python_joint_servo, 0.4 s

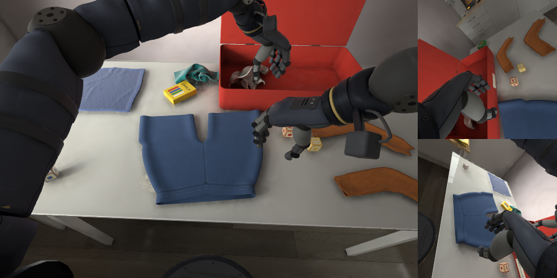R joints 119 58 -107 136 -84 49 -163, 376 -103 196, -1 -1 -100, 48 88 -1, 45, tips 15 17 124, 21 77 125, 4 77 125, -12 78 122, -28 80 109. L joints 100 7 -92 63 106 -57 -11, 613 -103 210, 0 0 -100, -41 91 0, 46, tips 15 -16 124, 21 -77 125, 4 -77 125, -12 -78 122, -28 -80 109. Torso joints 567. Base. Head 6 52. Camera 125 8 531, 61 6 -79, 10 -99 0
right.servo_j([2.076, 1.010, -1.870, 2.368, -1.466, 0.862, -2.839])
right.gripper.move(0.045)
right.move_thumb(0.015, 0.017, 0.124)
right.move_index(0.021, 0.077, 0.125)
right.move_middle(0.004, 0.077, 0.125)
right.move_ring(-0.012, 0.078, 0.122)
right.move_little(-0.028, 0.080, 0.109)
left.servo_j([1.743, 0.118, -1.610, 1.097, 1.851, -0.998, -0.197])
left.gripper.move(0.046)
left.move_thumb(0.015, -0.016, 0.124)
left.move_index(0.021, -0.077, 0.125)
left.move_middle(0.004, -0.077, 0.125)
left.move_ring(-0.012, -0.078, 0.122)
left.move_little(-0.028, -0.080, 0.109)
torso.move(0.567)
base.move(0.000, 0.000, 0.000)
head.move(0.103, 0.909)

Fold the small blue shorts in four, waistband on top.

right.servo_j([1.919, 0.944, -1.976, 2.356, -1.653, 0.713, -2.903])
right.gripper.move(0.046)
left.servo_j([1.597, 0.068, -1.606, 1.036, 1.833, -0.948, -0.374])
left.move_middle(0.004, -0.078, 0.125)
head.move(0.103, 0.906)
